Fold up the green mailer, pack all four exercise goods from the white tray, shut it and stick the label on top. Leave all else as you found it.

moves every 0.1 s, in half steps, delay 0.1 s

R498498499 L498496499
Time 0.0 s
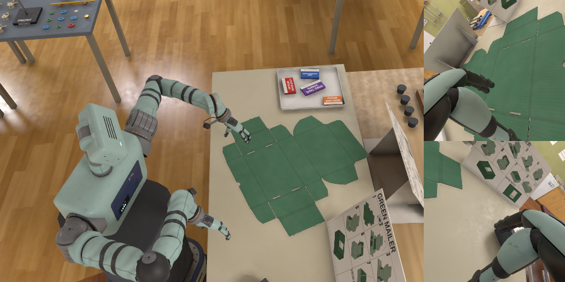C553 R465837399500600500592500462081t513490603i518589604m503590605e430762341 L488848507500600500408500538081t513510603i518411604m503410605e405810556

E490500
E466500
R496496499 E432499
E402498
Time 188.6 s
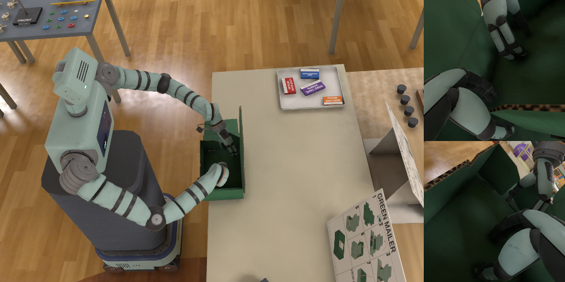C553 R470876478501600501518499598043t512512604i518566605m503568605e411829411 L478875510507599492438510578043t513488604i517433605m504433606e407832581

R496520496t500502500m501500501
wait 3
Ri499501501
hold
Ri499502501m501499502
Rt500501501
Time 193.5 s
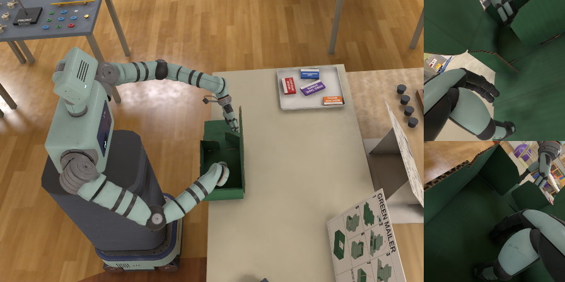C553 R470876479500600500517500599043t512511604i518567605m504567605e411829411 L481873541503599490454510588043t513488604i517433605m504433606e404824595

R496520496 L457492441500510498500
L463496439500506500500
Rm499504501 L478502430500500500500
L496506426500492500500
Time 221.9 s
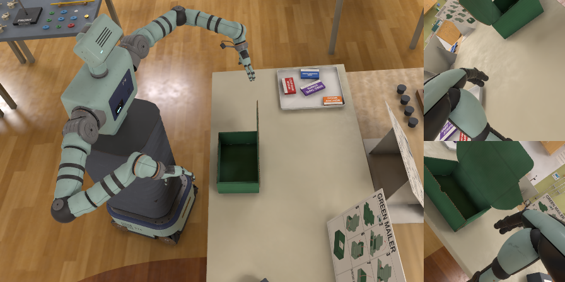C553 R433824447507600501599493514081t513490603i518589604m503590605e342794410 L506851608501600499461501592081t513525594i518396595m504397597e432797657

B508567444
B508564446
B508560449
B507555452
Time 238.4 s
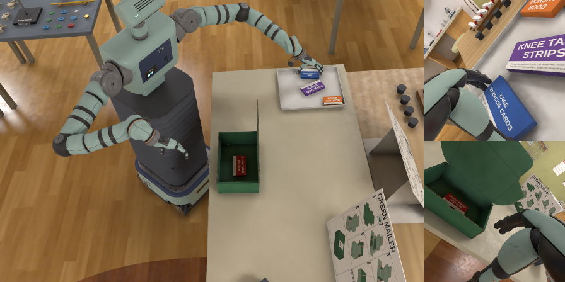C553 R427824476507600498597493477081t513490603i518589604m503590605e329794474 L583876622501600500401501512081t512515601i518406601m503407604e503808667

Lt500494502i500509503m500504501
Li500501500m501500500
Lt500484504i500504501m500501500
Lt500476505i499510503m500505501
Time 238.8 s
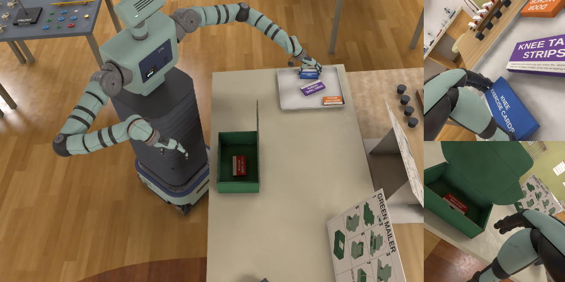C553 R427824476507600498597493477081t513490603i518589604m503590605e329794474 L583876622502600500401502512081t512512603i518411604m503411605e503808667

L499484501t501475504i499513503m500508501
L499464501t501477503i499514503m500509501
L499442501t501479503m500510501
L497424500t500479503i500515504
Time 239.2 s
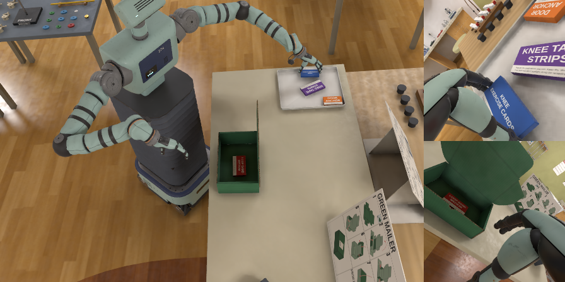C553 R427824476507600498597493477081t513490603i518589604m503590605e329794474 L583872622501600500401501512081t513509604i518410603m503410605e503806668

L497434500
L497466500
hold
hold
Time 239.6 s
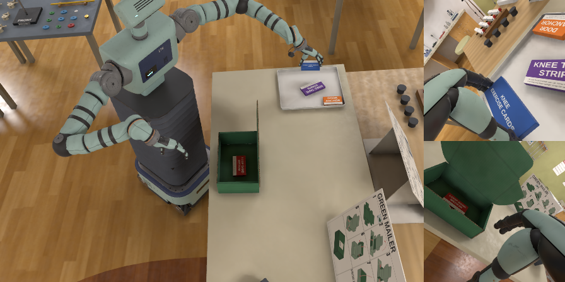C553 R427824476507600498597493477081t513490603i518589604m503590605e329794474 L583861622502600500401502512081t513509604i518410604m503411605e503800671

hold
hold
hold
L497494503
hold
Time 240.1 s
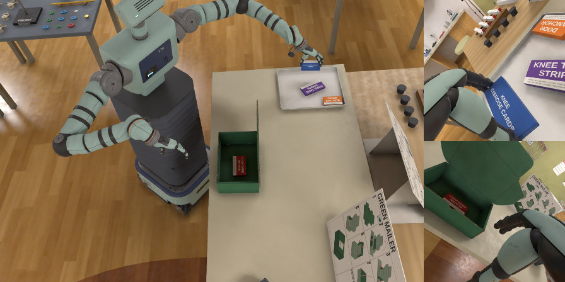C553 R427824476507600498597493477081t513490603i518589604m503590605e329794474 L583861622501600500401501512081t513509604i518410604m503411605e503800670

hold
L497496500
hold
L492494497500502500500
L459486475500516500500
L425476454500528500500
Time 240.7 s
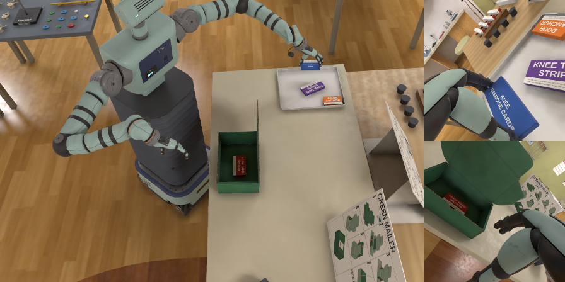C553 R427824476507600498597493477081t513490603i518589604m503590605e329794474 L582861621501600500401501513081t513509604i518410604m503411605e503799671

L410472444500534500500
L407472441500536500500
L407472441499536501500
L407474441500538503500
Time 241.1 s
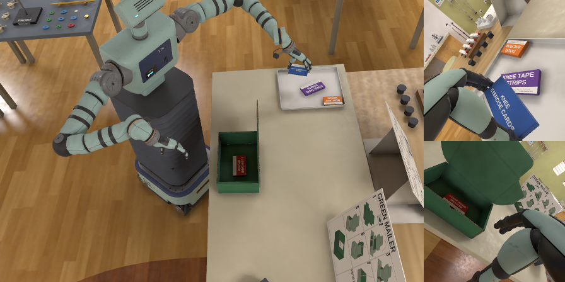C553 R427824476507600498597493477081t513490603i518589604m503590605e329794474 L565856610503600500407502536081t513509604i518410604m503411605e500792677

L407478441500538503500
L409480442500538503500
L410482444499538501500
L411484445499538501500
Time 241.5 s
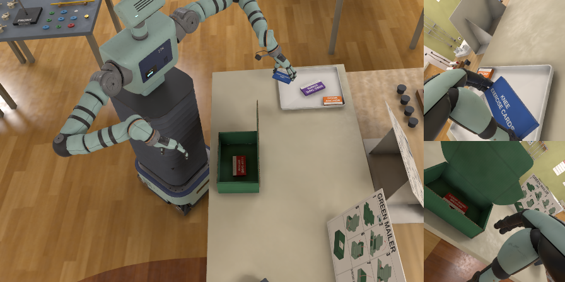C553 R427824475507600498597493477081t513490603i518589604m503590605e329794474 L545852597502600500421502561081t513509604i518410604m503411605e499788678

L415486447500540503500
L415490447500540503500
L416490444499538501500
L416490441499538501500
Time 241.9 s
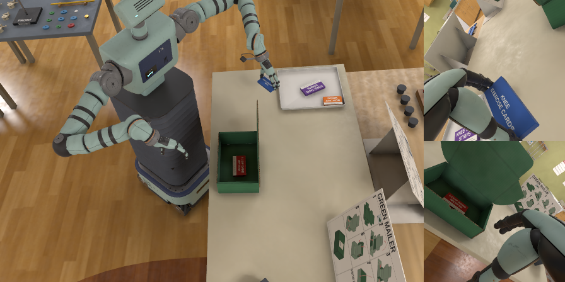C553 R427824475507600498597493477081t513490603i518589604m503590605e329794474 L526849585501600499442501582081t513509604i518410604m503411605e501790676

L415492437500538500500
L416492430500536500500
L420492424500536503500
L423492422500534503500
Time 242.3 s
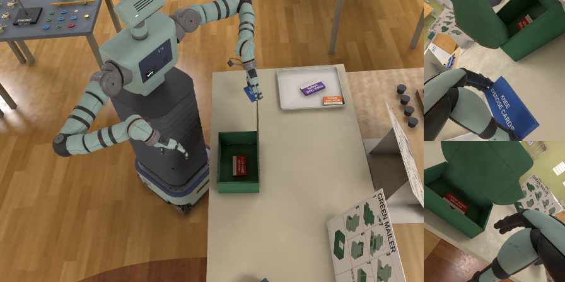C553 R427824476507600498597493477081t513490603i518589604m503590605e329794474 L508848570501600499467501594081t513509604i518410604m503411605e505800666

L429494416500530500500
L437496411500526500500
L451496405499522501500t499479503i499514503m501510501
L462496400497518500500
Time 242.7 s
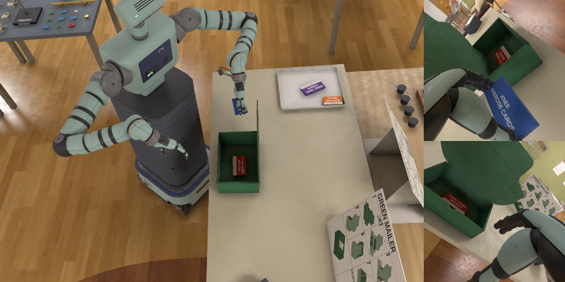C553 R427824475507600498597493477081t513490603i518589604m503590605e329794474 L492848551500600500490500600081t513509604i518410604m503411605e510810645

L477498395497512500500
L489498395499508501500
L495498395499504501500
L497498394497504500500
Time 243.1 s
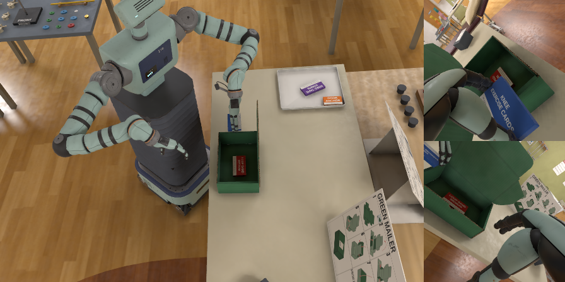C553 R427824475507600498597493477081t513490603i518589604m503590605e329794474 L486848528500600500501500600081t512510603i518411604m504411605e509814621

L499502394
L502512400497502500500
L505538418
L509564438496500498500t501479504i499513503m500509501
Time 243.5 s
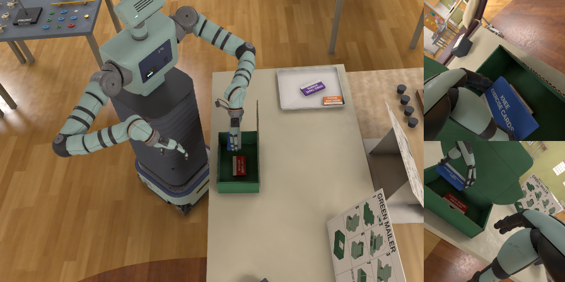C553 R427824475507600498597493477081t513490603i518589604m503590605e329794474 L486850504499600500505500600081t512510603i518411604m504411605e502813598

L513576457
L513578472
L511566488
L504548499
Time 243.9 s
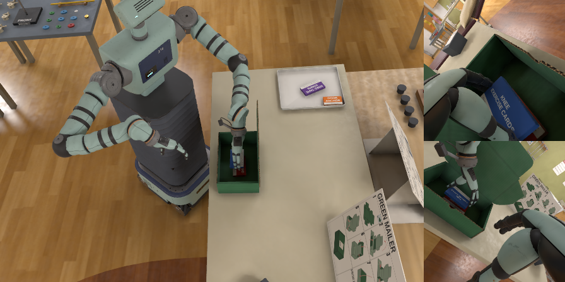C553 R427824475507600498597493477081t513490603i518589604m503590605e329794474 L487866492500600500506500600081t512510603i518411604m503411605e493819589

L503526503
L504506504
hold
hold
